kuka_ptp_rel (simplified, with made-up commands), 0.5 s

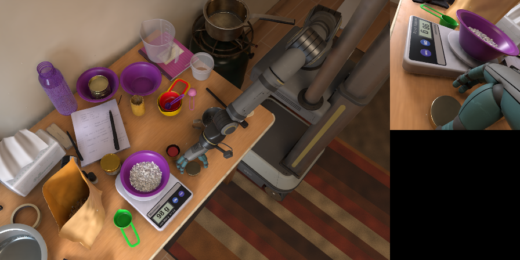R joints -103 57 -22 82 38 6 12, 92 596 28, -22 17 -96, 59 81 1, 71, tips 13 -2 105, 18 81 105, 3 81 105. Torso joints 503. Camera -147 922 1121, 27 -36 -89, -75 -66 4

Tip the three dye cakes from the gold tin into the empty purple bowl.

PTP_REL {A1 13.88, A2 -8.62, A3 16.22, A4 9.47, A5 4.45, A6 -12.91, A7 -0.59}
GRIP(79.1)
SET_thumb({thumb_x -0.1, thumb_y -3.0, thumb_z -0.1})
SET_index({index_x 0.5, index_y 4.3, index_z 0.0})
SET_middle({middle_x 0.0, middle_y 4.9, middle_z 0.3})
